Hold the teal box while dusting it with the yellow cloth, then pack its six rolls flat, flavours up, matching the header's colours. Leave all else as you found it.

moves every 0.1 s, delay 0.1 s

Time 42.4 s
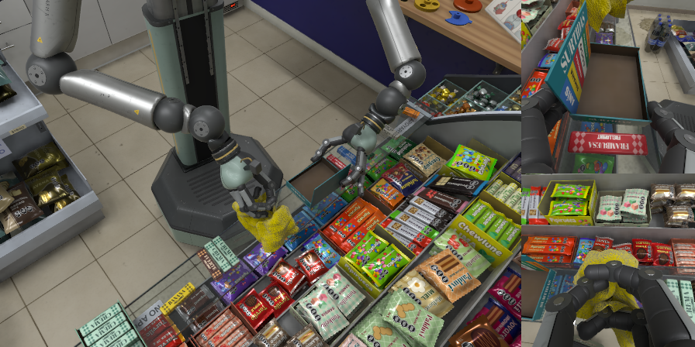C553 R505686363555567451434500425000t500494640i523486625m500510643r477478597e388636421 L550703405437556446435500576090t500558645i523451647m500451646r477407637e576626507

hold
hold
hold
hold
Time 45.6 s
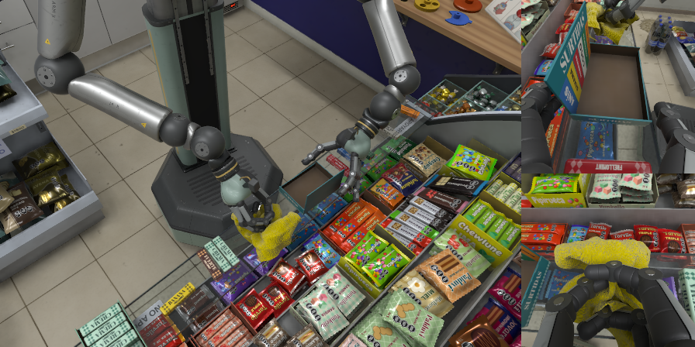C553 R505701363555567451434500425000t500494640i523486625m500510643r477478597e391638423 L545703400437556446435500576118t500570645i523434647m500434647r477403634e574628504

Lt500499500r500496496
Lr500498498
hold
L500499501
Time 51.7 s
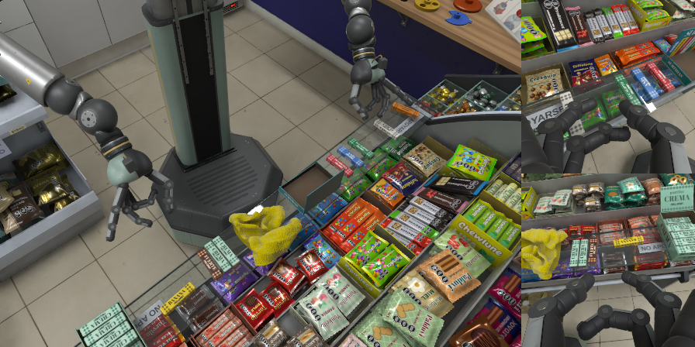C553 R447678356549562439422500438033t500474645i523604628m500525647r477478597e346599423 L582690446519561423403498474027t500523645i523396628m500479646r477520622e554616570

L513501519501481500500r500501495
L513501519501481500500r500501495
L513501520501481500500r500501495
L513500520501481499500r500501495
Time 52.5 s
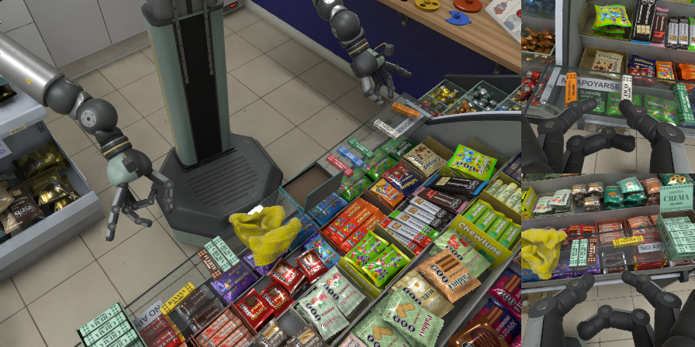C553 R447678356549562439422500438033t500474644i523604628m500525647r477478597e346599423 L594691464556564448433499426027t500523645i523396628m500479646r477523610e530622573

L519510523501489499500r500500495
L516510519501494499500r500500495
L512509514r500500495
L507505508r500499495
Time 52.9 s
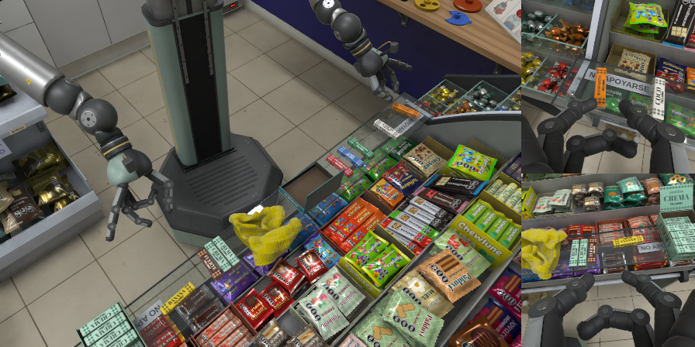C553 R447678356549562439422500438033t500474645i523604628m500525647r477478597e346599423 L601695472563564457443500418027t500523645i523396628m500479646r477523604e526624571

Lr500499495
L500500501r500499496
hold
L501501500
L506505497500499500500
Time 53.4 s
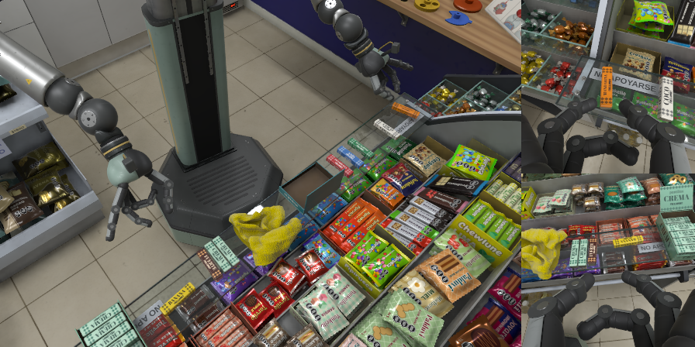C553 R447678356549562439422500438033t500474644i523604628m500525647r477478597e346599423 L603696474563564457443500418027t500523645i523396628m500479646r477522598e526624572

L512511495500498501500
L513514495500498501500e508510488
L510515496500498500500e507508490
L505515498
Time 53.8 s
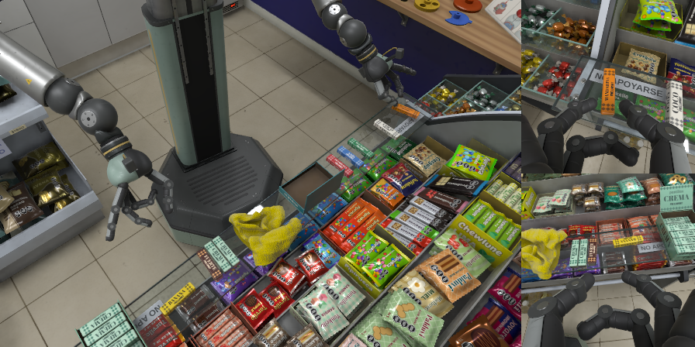C553 R447678356549562439422500438033t500474644i523604628m500525647r477478597e346599423 L607700472564565458445500416027t500523645i523396628m500479646r477522598e528627568

L502512500
L500507501
hold
hold
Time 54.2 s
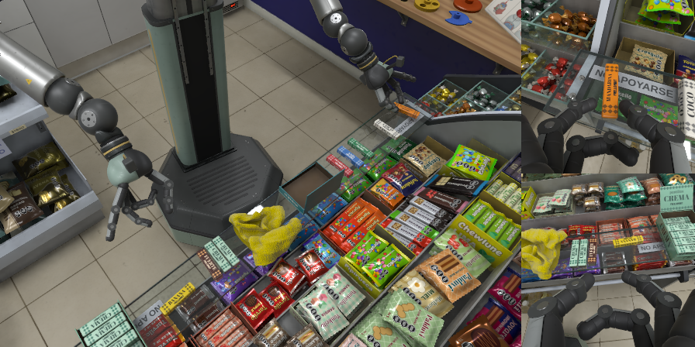C553 R447678356549562439422500438033t500474645i523604628m500525647r477478597e346599423 L608705471564565459446500416027t500523645i523396628m500479646r477522598e529629565

hold
hold
hold
L501500501
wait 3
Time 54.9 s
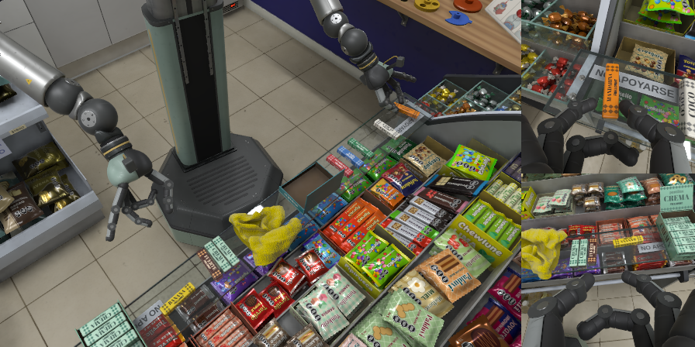C553 R447678356549562439422500438033t500474645i523604628m500525647r477478597e346599423 L608706471564565459446500416027t500523645i523396628m500479646r477522598e529629565

L500501500
L500502500
L500504501
L500505501t500500501
L500499501t500501501
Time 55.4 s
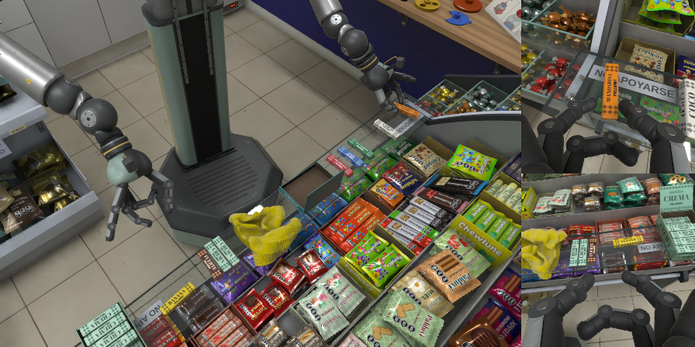C553 R447678356549562439422500438033t500474644i523604628m500525647r477478597e346599423 L608706471564564458446500416026t500522644i523396628m500479646r477522598e529629565

Lt500501502
L501500501t500501501
hold
Lt500500499
hold
Lt500499498
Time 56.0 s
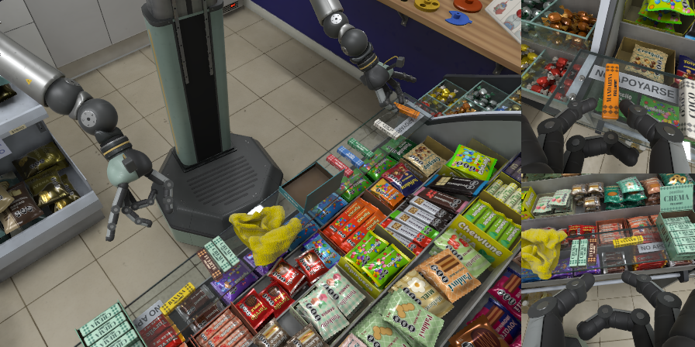C553 R447678356549562439422500438033t500474644i523604628m500525647r477478597e346599423 L608706471564564459446500416027t500523645i523396628m500479646r477522598e529629565

L500499501
hold
hold
Lt500500501
hold
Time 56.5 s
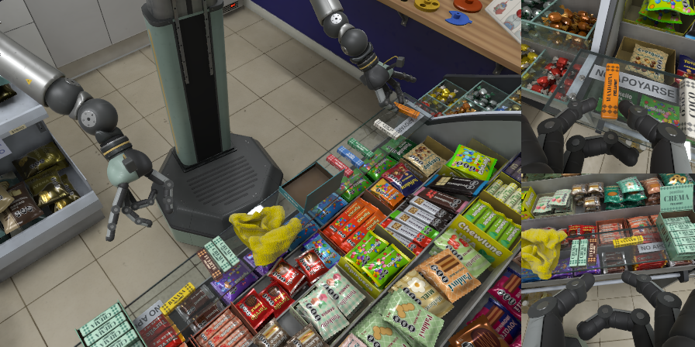C553 R447678356549562439422500438033t500474645i523604628m500525647r477478597e346599423 L608706471564565459446500416026t500522644i523396628m500479646r477522598e529629565

Lt500501501
Lt500495500m500508500
Lt500495500
Lm500507500
Lm500504500
Lt500496500m500506499
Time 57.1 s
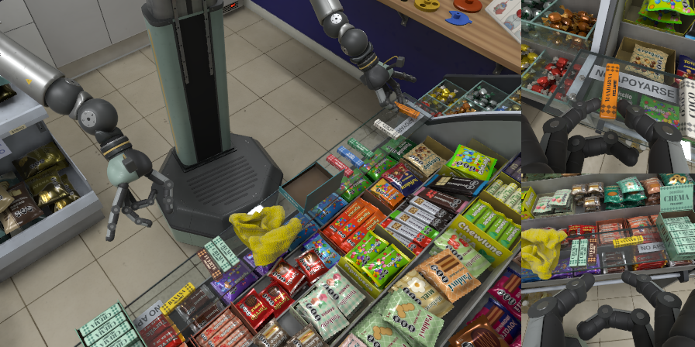C553 R447678356549562439422500438033t500474644i523604628m500525647r477478597e346599423 L608706471564565459446500416018t500520645i523396628m500484647r477522598e529629565

Lt500495500m500509498
Lt500494500m500511498
Lt500493499m500513496
Lt500492498m500514495
L500500500t500491497m500515494
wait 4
Le515494505
Le531487508
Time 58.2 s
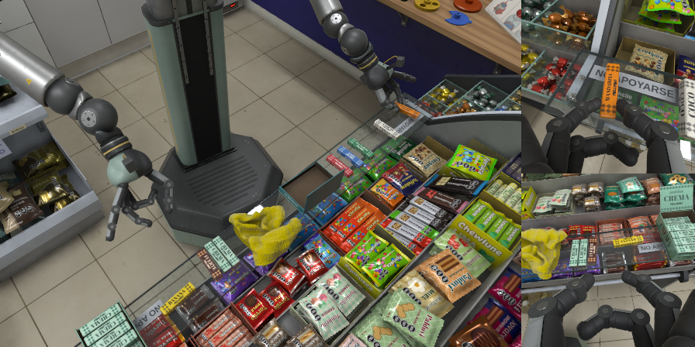C553 R447678356549562439422500438033t500474645i523604628m500525647r477478597e346599423 L608705471564565459446500416016t500518646i523396628m500485648r477522598e529629565

L500500501e538484507
Le538484505
Le538484502
L499500500e538483498
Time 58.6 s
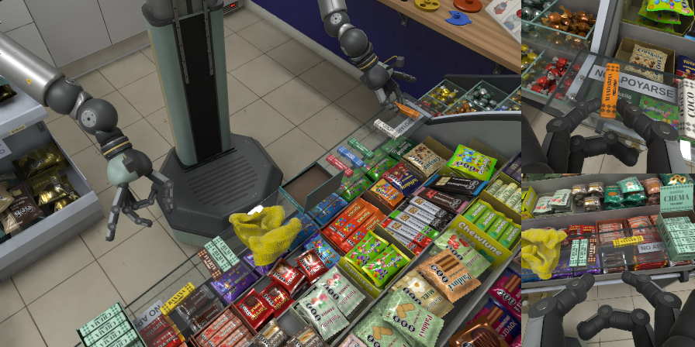C553 R447678356549562439422500438033t500474644i523604628m500525647r477478597e346599423 L608705471565564459446500416016t500518646i523396628m500485648r477522598e544623568

L499501500e536484496
L499501501499500501500e534484494
Le533484492
Le530485489
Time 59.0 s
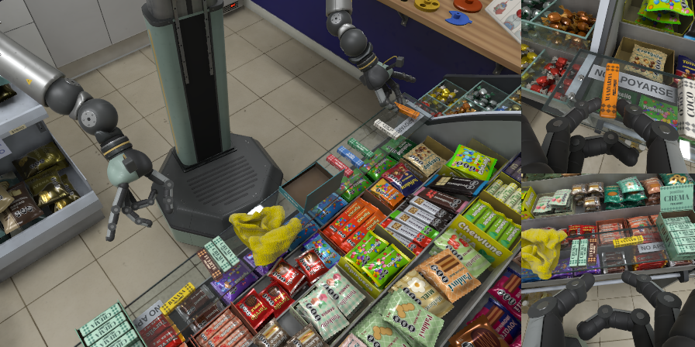C553 R447678356549562439422500438033t500474645i523604628m500525647r477478597e346599423 L608705471565564458446500416016t500518646i523396628m500485648r477522598e560616566

Le528487488
L500501502e526487487
Le524488487
Lt500499498m500502498e521489486
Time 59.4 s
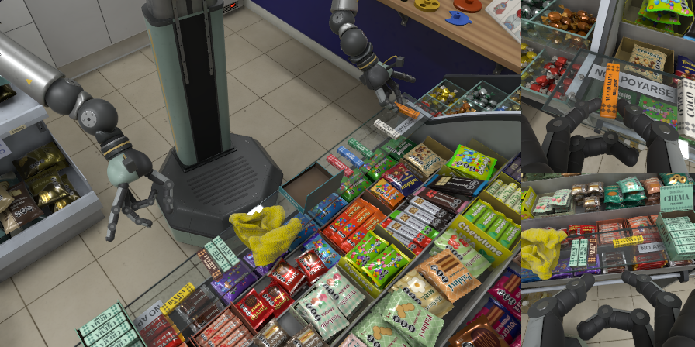C553 R447678356549562439422500438033t500474644i523604628m500525647r477478597e346599423 L608705471564564458446499416015t500519646i523396628m500486648r477522598e572610561

L499501502t500498497m500503497e519490486
Lt500497496e517491486
Lt500494496m500505497e516492486
L500500501501500500500t500493497m500507497e515492487
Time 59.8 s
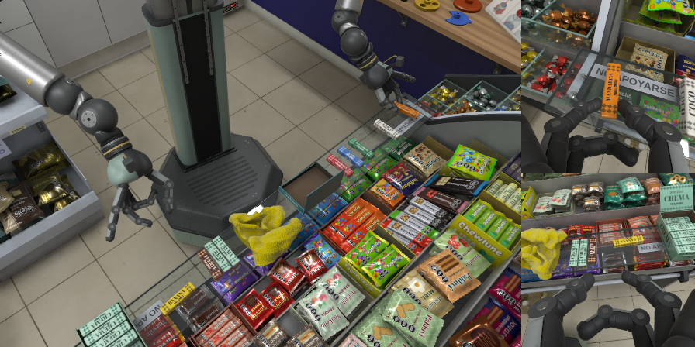C553 R447678356549562439422500438033t500474645i523604628m500525647r477478597e346599423 L608705471564564458446499416017t500520644i523396628m500485646r477522598e581606555

L500500502t500491498m500508498e513493487
Le512493487
Le511493487
Lt500499501m500503500e511493487
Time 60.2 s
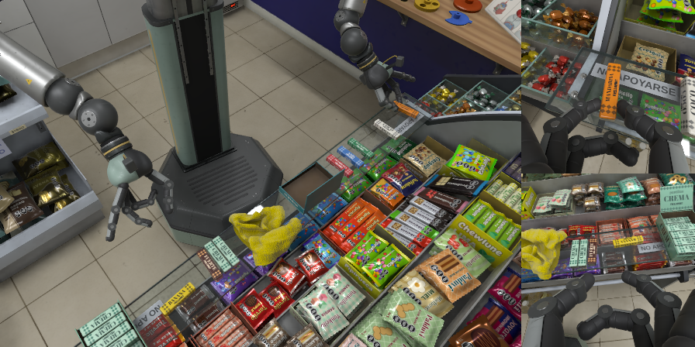C553 R447678356549562439422500438033t500474644i523604628m500525647r477478597e346599423 L608705471564564458446500416016t500518644i523396628m500485646r477522598e587602549

L500500502500499501500t500499502m500505500e510494487
Lt500499502m500507499e509494487
L500498501t500497502m500509499e508494489
L500490501t500495501m500511497e506491497
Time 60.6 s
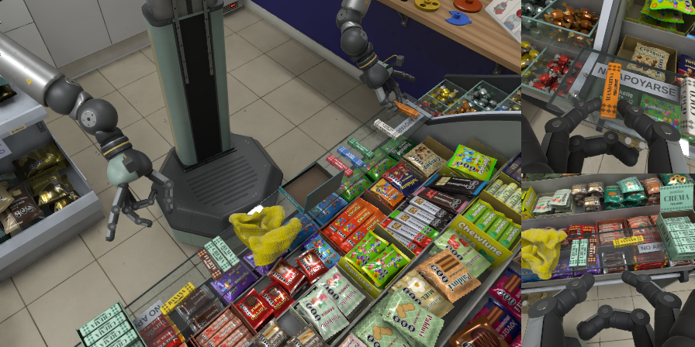C553 R447678356549562439422500438033t500474644i523604628m500525647r477478597e346599423 L608705471564564459446499416017t500520646i523396628m500485648r477522598e591599543

L499478500t500493499m500512496e506485505
L497464499t500490496m500510495e507477509
L492459494500501500500t500489492m500508495
L482464484501502501500t500491492m500507496
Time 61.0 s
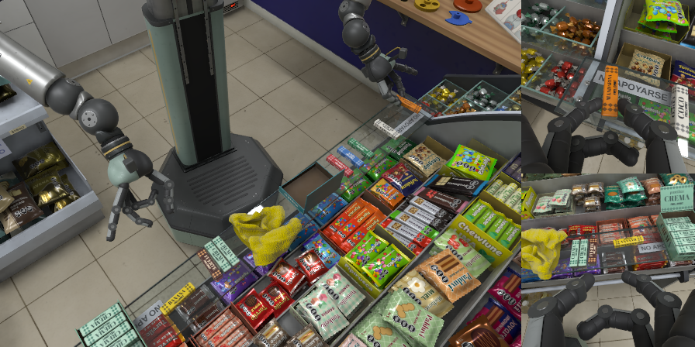C553 R447678356549562439422500438033t500474644i523604628m500525647r477478597e346599423 L608699471564565459446500416016t500520648i523396628m500486648r477522598e594593544

L472475474502502502500t500492492m500508496
L466488468502502502500
L463497466502503502500
L462499465502503502500e495532473
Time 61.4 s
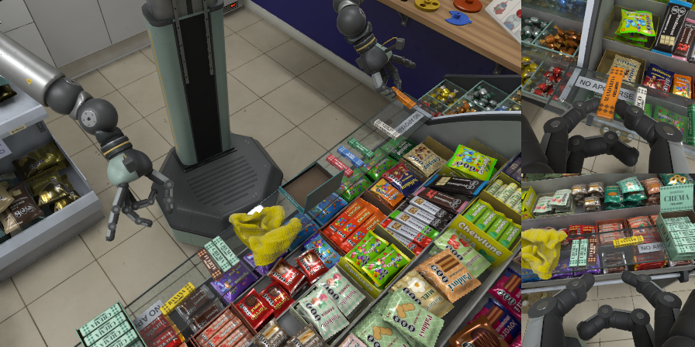C553 R447678356549562439422500438033t500474644i523604628m500525647r477478597e346599423 L597685461561567459444501417016t500517642i523396628m500483647r477522598e594593543

L462499466502503503500
L462500466502503503500
L462501467502503502500e486535461
L463500466502503502500e485532453
